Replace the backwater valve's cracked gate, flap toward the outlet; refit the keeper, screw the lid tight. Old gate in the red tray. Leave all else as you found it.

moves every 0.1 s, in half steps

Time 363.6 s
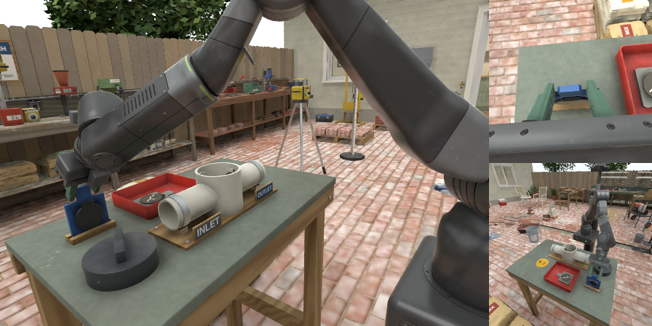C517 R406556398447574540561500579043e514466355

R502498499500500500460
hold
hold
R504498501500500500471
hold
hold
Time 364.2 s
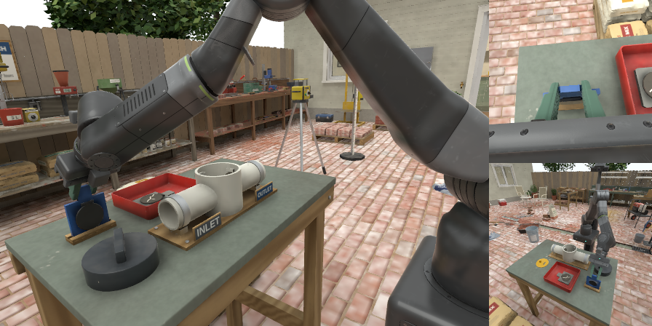C517 R406556398447575540561500579029e514466355

R502498499
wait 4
R504478501500498500500
R509460503499496498500
R527446506498486494500
R545444511498476488500
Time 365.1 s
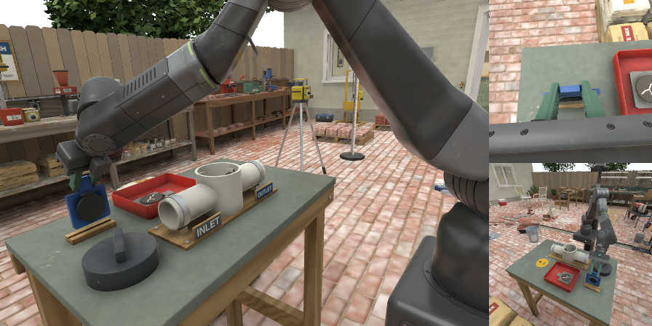C517 R408549399447576537556499583029e518462355

R557446515497466484500
R561452514496458482500
R566456515496452482500
R572456515495448485500
R579454517494444487500
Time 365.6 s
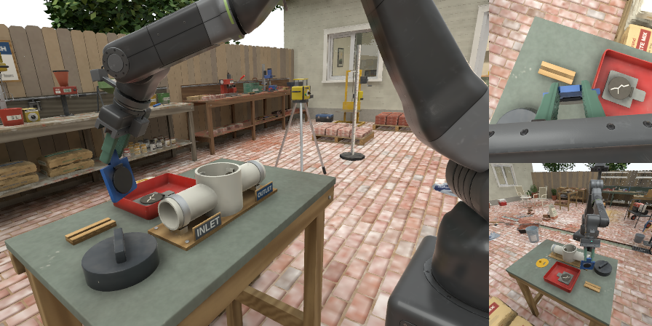C517 R425536403448585513519496598029e534450361

R588452518493440490500
R597454521492434496500
R605456525490428501500
R614462526490426507500
R616472528490426514500
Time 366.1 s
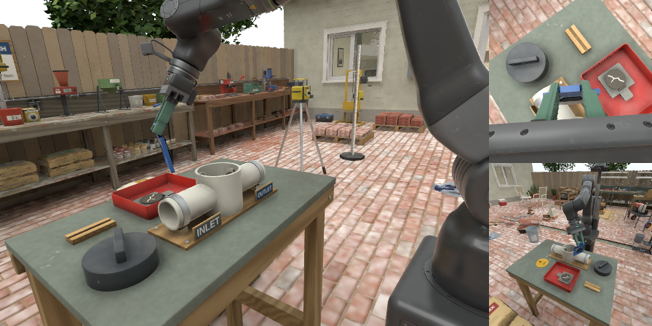C517 R452525409453584474456503590029e550443370

R616490528487430519500
R610508528487438519500
R585522521492460513500
R555526514496482508500
R527516506
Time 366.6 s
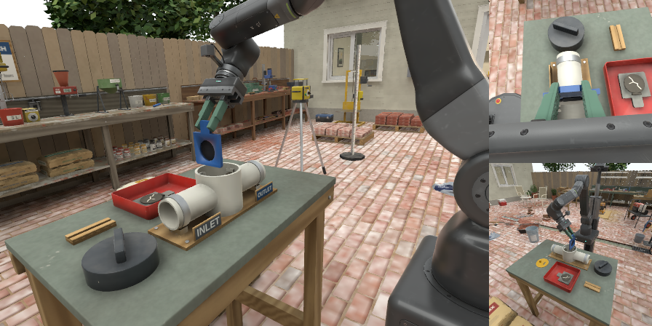C517 R476526415459574447421500561029e556443381

R511506501499498498500
hold
hold
hold
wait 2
R499500498
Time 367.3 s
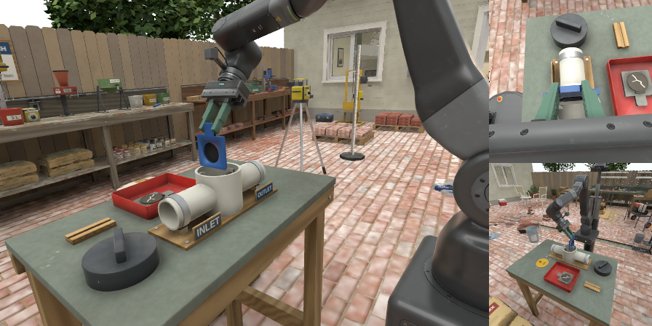C517 R477527415460575447420500561029e555444381

hold
hold
hold
R501514497
R501532497502500499500
R501538497
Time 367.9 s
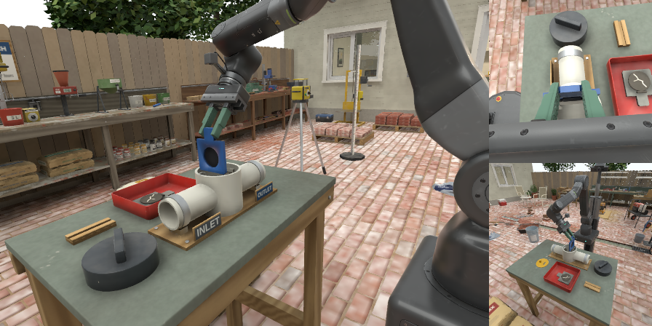C517 R477531415460575447420500561029e554445382

R503540497
R503552497
R502564499
R502564499
R502558499
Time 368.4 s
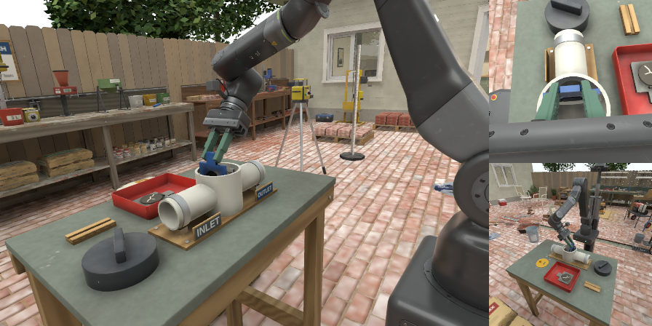C517 R477547415460575447420500560029e549449386

R502540499
R502522499
R502508499
R501502497
hold
hold
R502498499
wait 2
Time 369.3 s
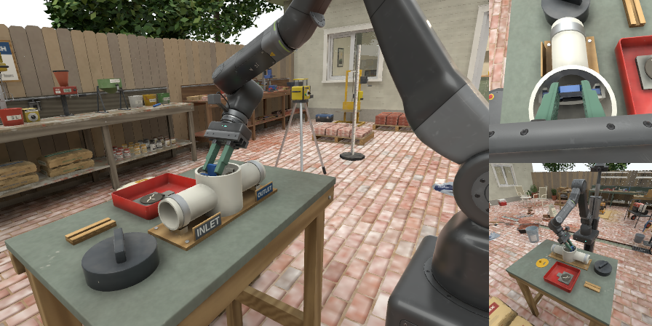C517 R477553415460575447421500561029e547451388

hold
R501500497500500500514
hold
hold
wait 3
R502488499
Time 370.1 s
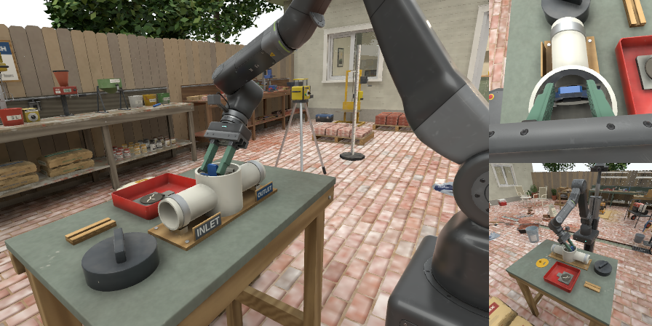C517 R477553415460575447420500561043e547451388

R502468499
R503450501497506497500
R502442512490524489500
R502446527483544478491
R501464544474562471500
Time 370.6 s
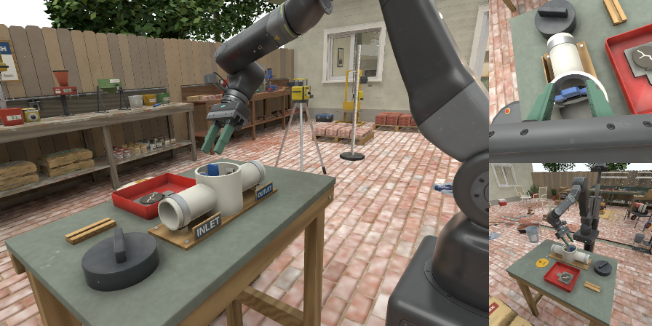C517 R477540419456575450438516577043e552447385

R501484556466576465500
R503500562459582463500
R504508564457584465500
R503514562454584469500
R503518560452582469500
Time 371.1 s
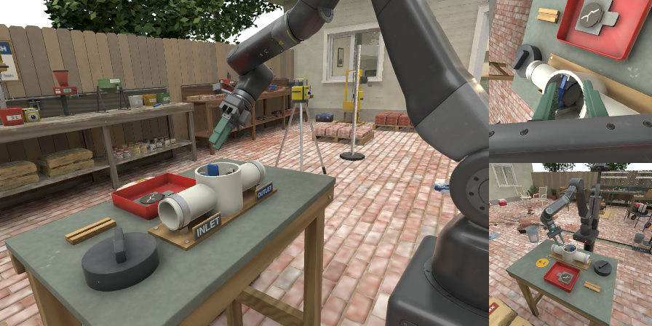C517 R478542437445572459518559579034e553449392

R503522562450582470500
R503524560447582473500
R502524558444580476500
R502524558442578477500
R503526556441578479500
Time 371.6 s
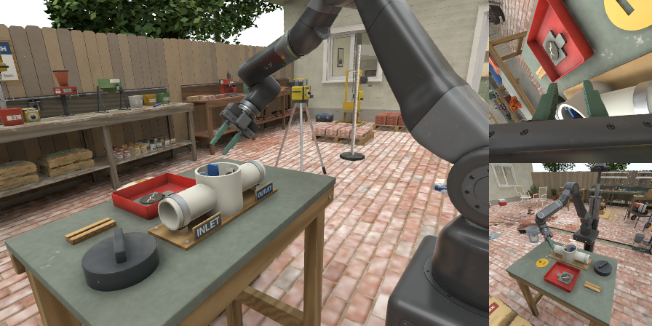C517 R478549454434568468571570504034e553456402

R503528556439578482500
R503528556436576483500
R503530556434574485500
R503530554433572488500
R502530552434568490500
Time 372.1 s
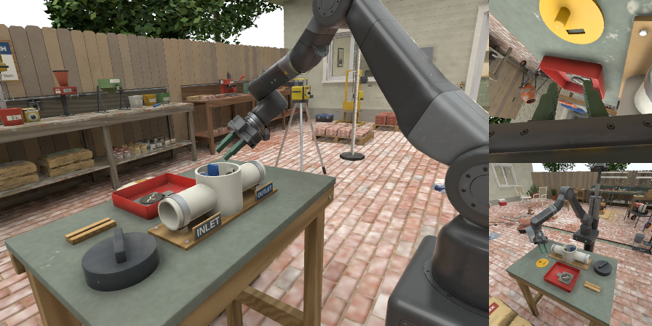C517 R478557470424561478551535421034e554463413

R501528550436562491500
R501528544446550494500
R502526539465532496500
R504520532483518499500
R502510514494508500500
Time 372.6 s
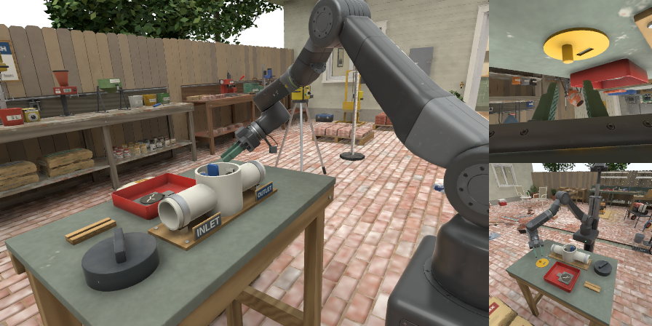C517 R479564481420557483521500402034e554472422

hold
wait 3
R499498498
hold
R499498496
hold
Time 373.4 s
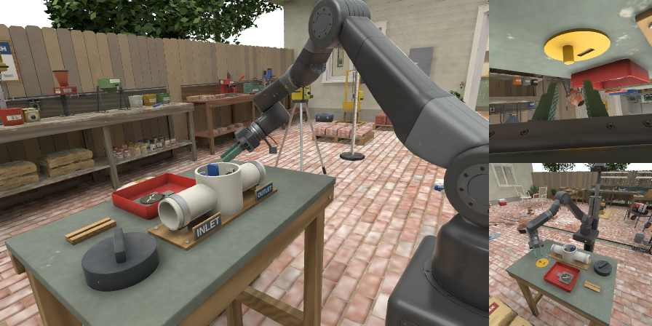C517 R479564481420557483521500402034e554472422

hold
R492514496500498500494
R488530495
R491540497
R497540497
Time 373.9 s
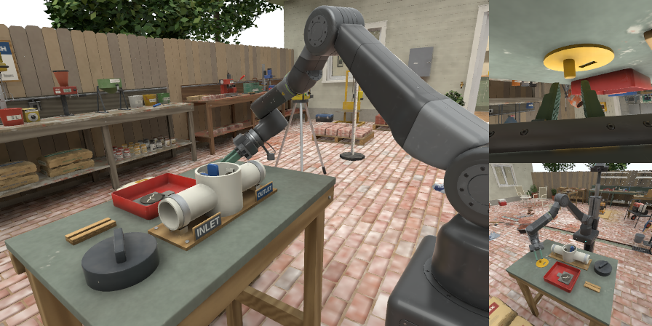C517 R477572481420557482522500402028e552476424

R501534496
R501524497
R501512497
hold
hold
R499498498500500500472
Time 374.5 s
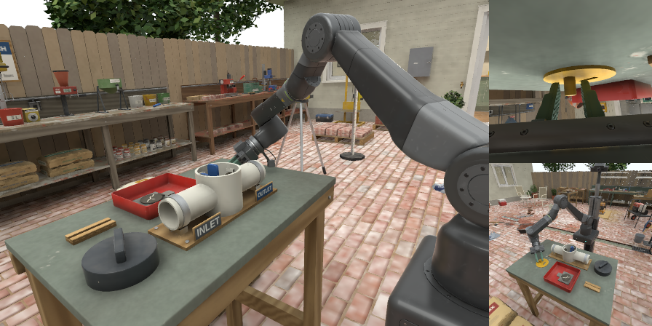C517 R477576480420557482522500402028e551479426

hold
hold
R501498497
hold
hold
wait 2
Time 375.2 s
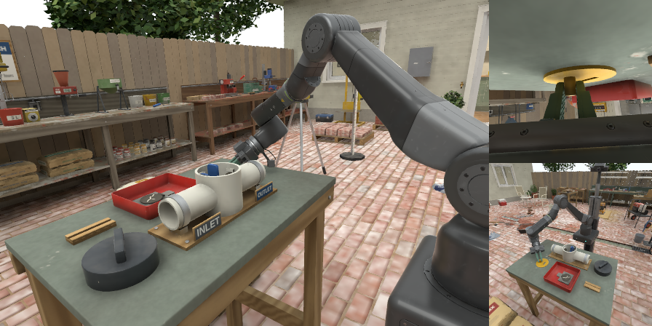C517 R477576481420557482522500402015e551479426

R499476498
R501450497
R502426493
R500412487500502500500
R502402468500504500500
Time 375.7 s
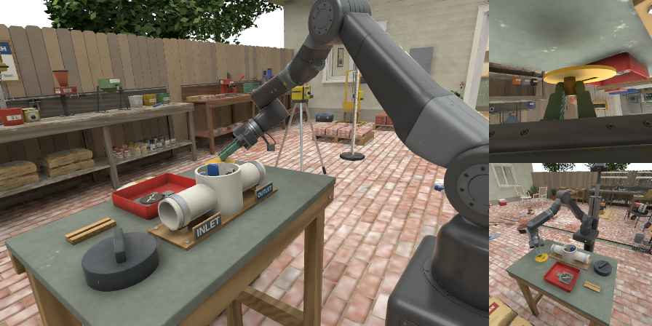C517 R477559479420557483521500402015e553471420

R505400444500506500500
R506412420500506500500
R507428405500506500500
R507446393500506500500
R509460386500506500500
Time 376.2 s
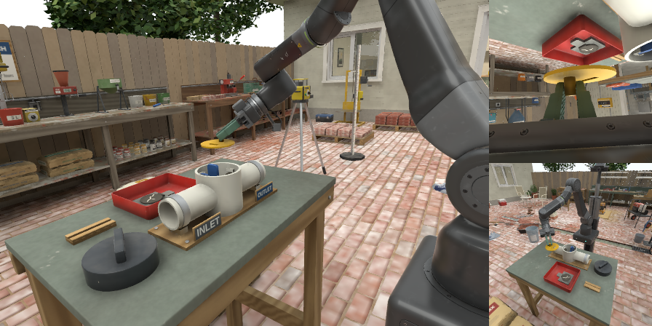C517 R479539454419557489514500401015e561449397

R511474383500506500500
R511486383500506500500
R509502390498506501500
R507516405498504501500
R506526439500502500500
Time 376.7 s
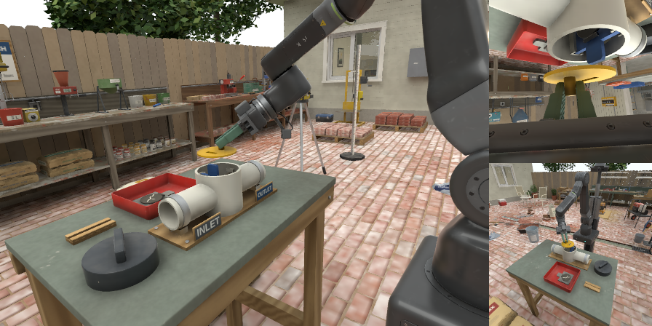C517 R481539426418557493508500400015e568438377

R505528471
R503518489
hold
hold
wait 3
R503500501
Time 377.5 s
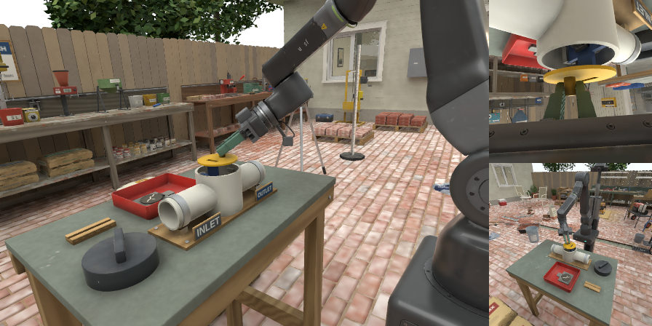C517 R481543423418557493508500400015e567438377

hold
hold
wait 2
R499502498
R499504498
R499506498498500501500
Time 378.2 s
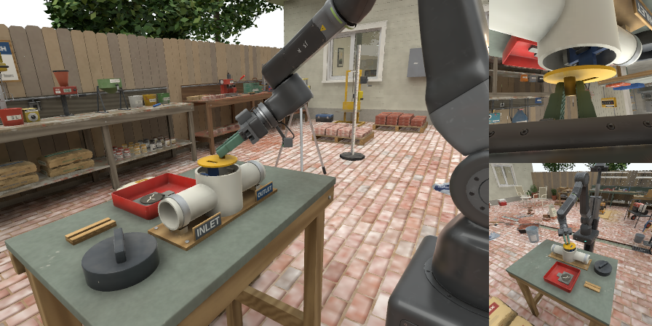C517 R481544424418557493508500400015e566439378

R501508497
R501510497500500500500
R501510497
R502508499
R502508499
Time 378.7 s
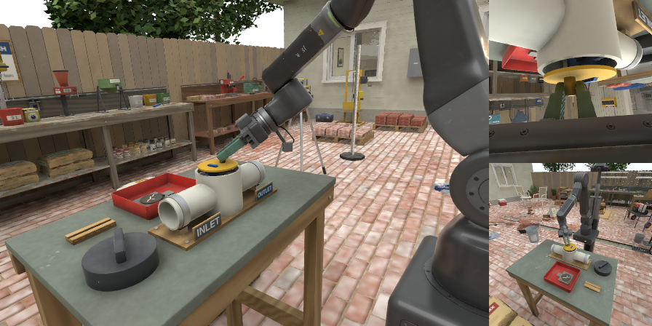C517 R481546424418557493508499400015e565440379

R501510497
R501510497
R502508499
R502508499
R502510499
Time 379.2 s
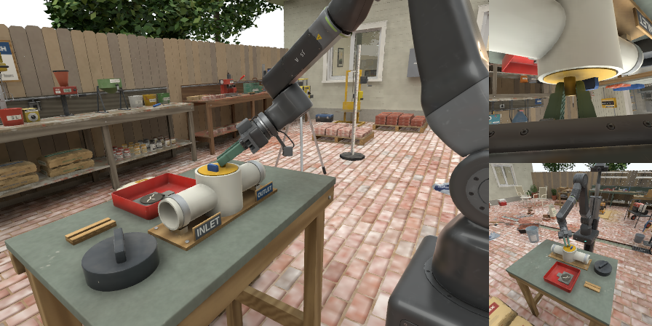C517 R481549424418557493508500400015e564441381

R501510497
R501510497
R501506497
hold
R502500499
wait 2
R501500497500500500514
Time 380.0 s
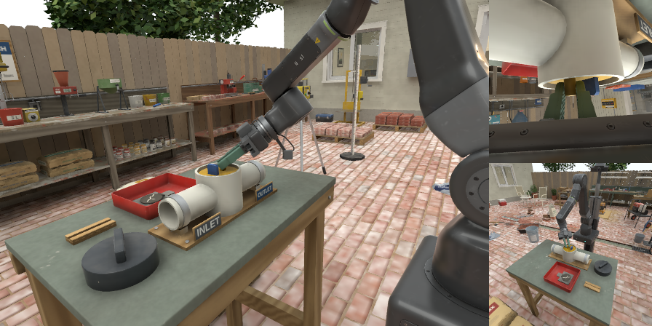C517 R481551424418557493508500400015e563442383

hold
hold
hold
R504486499
R511466501
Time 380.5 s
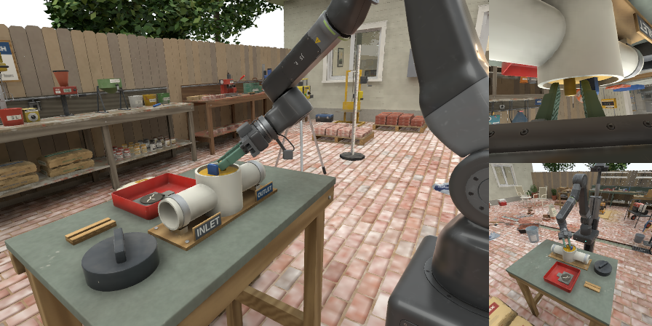C517 R481551424418557493508500400029e563441382

R511448496504498499500
R506440487511494494500
R492448469524484488512
R473464450536470480500
R455484432548458472500
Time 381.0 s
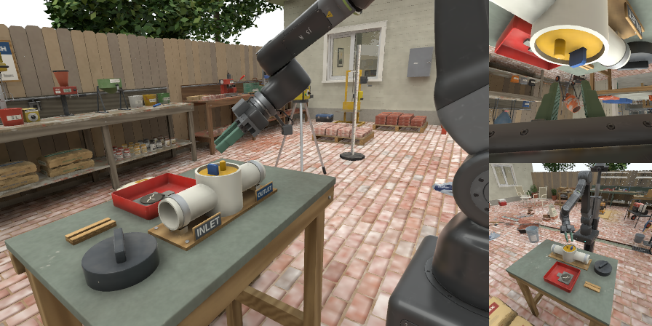C517 R480538417425565493522515404039e570436369

R441502420557446467500
R432514413558436465500
R429522411553430464500
R432528413548426461500
R434532414542422461500
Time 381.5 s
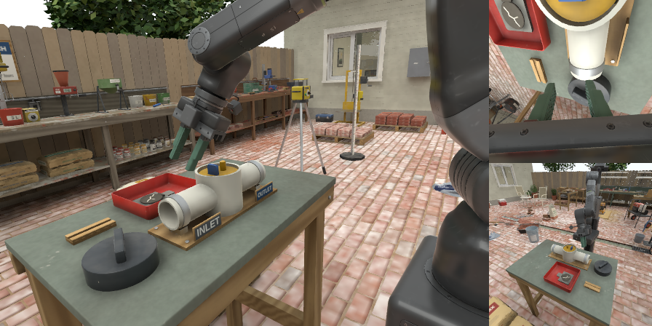C517 R462542394456590495580537452041e556438359

R435534416534420462500
R438538417527418460500
R441538420519422462500
R445536427512430467500
R456530441507446475500
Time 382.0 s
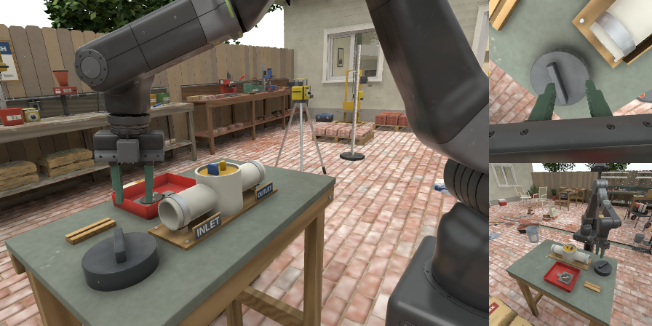C517 R444552371494600499596506528041e528453351

R467524456502470487500
R481514473501490496500
R494504489500498500500
R501498497
hold
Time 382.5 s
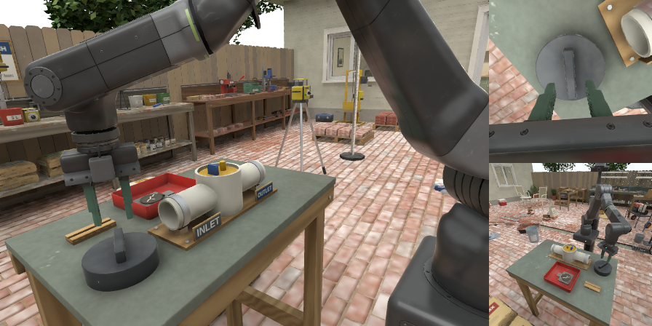C517 R439556364500600500591500542041e521459347

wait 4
R503498501
hold
hold
R504498501
R504500501500500500496
R503516501
R502536499
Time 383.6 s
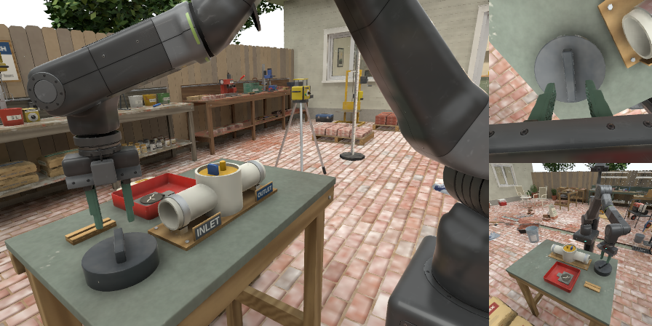C517 R439559365500600500591500542037e521459347

R502550499
R504552499
R504542501
R503528501
R503514501
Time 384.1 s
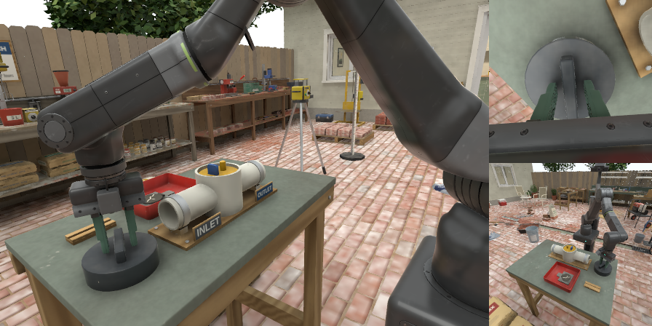C517 R439570365500600500591500542037e516463348

hold
hold
R502496499500500500464
hold
hold
hold
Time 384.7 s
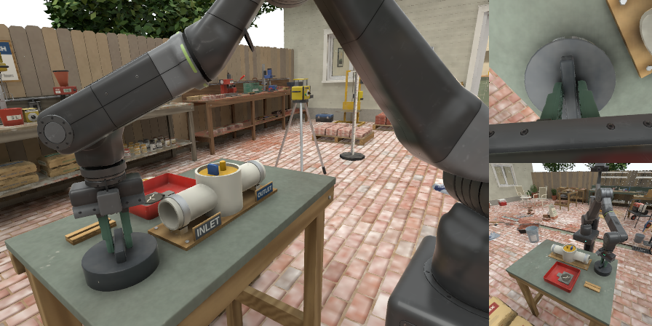C517 R439570365500600500591500542016e516463347

hold
hold
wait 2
R504476499
R504452499
R502426499
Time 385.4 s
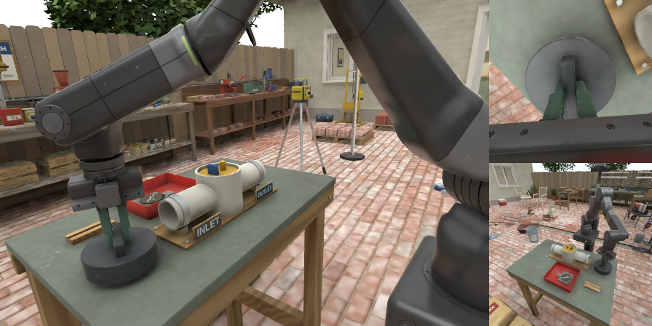C517 R439566365500600500591500542015e518461347

R503408503
R509394510500488500500
R517392522500472500500
R535404543500458500500
R551420566500448500500
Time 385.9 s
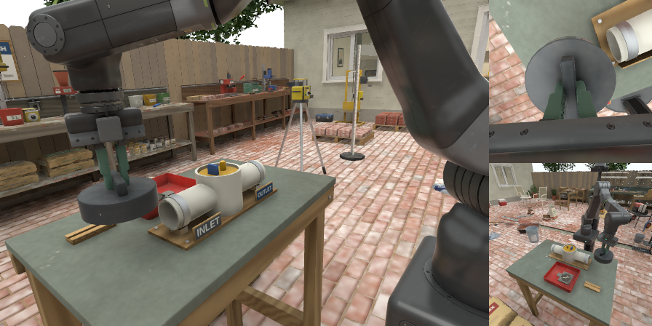C517 R443539370500600500581500559015e529452350

R564440580500444500500
R571458589500442500500
R574476592500442500500
R574486594500442500500
R575496596500442500500
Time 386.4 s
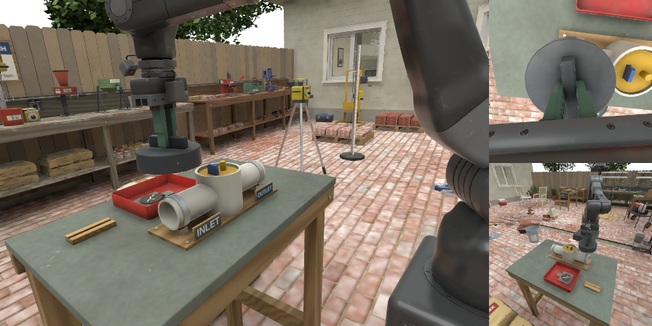C517 R461529394500600500538501592015e543444359

R575506596502442499500
R571516591502444499500
R564522582500450500500
R552524563500466500500
R534520541502484499500
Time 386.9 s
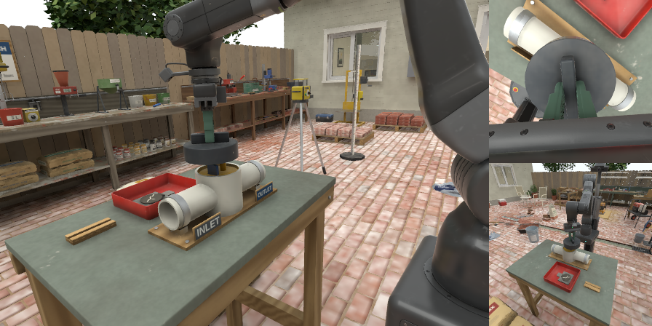C517 R479534418500600499492501600015e549442367

R517510520
R506502504
hold
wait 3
R501498497
hold
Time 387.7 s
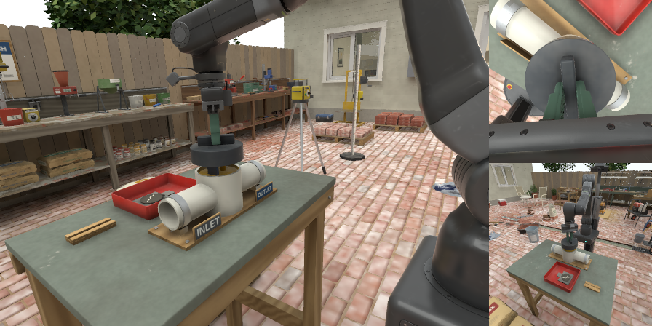C517 R481536420500600500490500600015e549443368

hold
hold
R502510499
R501522497
R501526497
